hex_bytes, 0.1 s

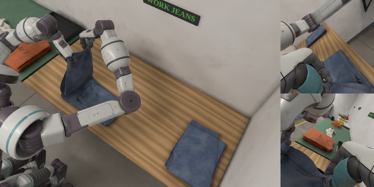R -295 1037 1087, -12 99 -4, -81 -8 58, 0, tips 19 52 152, 25 71 154, 5 69 154. L -386 1036 968, -1 99 13, -82 -8 57, 0, tips 21 -52 151, 30 -71 154, 6 -71 153. Base. Camera 1348, 4 81 58, 100 -4 0

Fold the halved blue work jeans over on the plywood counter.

7FD73E80F79E8037F8FFF80080080080080080080080080080573D8087A87FB808FFF800800800800800800800800800800800800
